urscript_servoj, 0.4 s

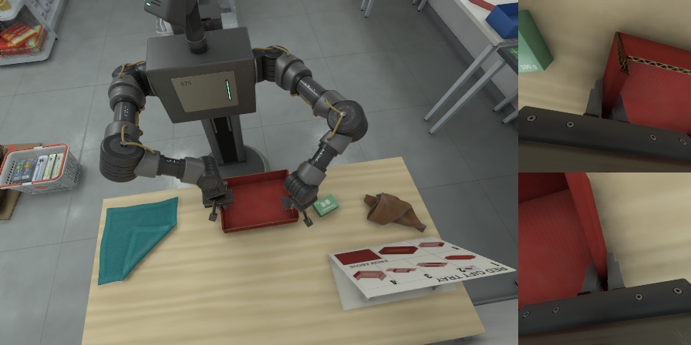R joints 103 -1 -120 99 -58 9 9, 471 -21 37, 0 0 -100, 0 -100 0, 9. L joints 102 27 -126 91 -67 23 -29, 503 268 32, -25 0 -97, 0 -100 0, 9. Torso joints 681. Base. Camera 826 97 995, -45 5 -89, 16 99 -2
servoj([1.8041, -0.0230, -2.0984, 1.7244, -1.0141, 0.1509, 0.1598]) # right
rq_move(233) # right
servoj([1.7761, 0.4735, -2.1924, 1.5945, -1.1654, 0.3984, -0.4984]) # left
rq_move(235) # left
set_torso([0.681])
set_base([0.000, 0.000, 0.0000])

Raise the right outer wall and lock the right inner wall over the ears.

servoj([1.8195, -0.0393, -2.1043, 1.8321, -1.0254, -0.0443, 0.2670]) # right
rq_move(236) # right
servoj([1.7753, 0.4734, -2.1921, 1.5907, -1.1655, 0.4052, -0.5007]) # left
rq_move(246) # left
set_base([0.000, 0.000, -0.0001])
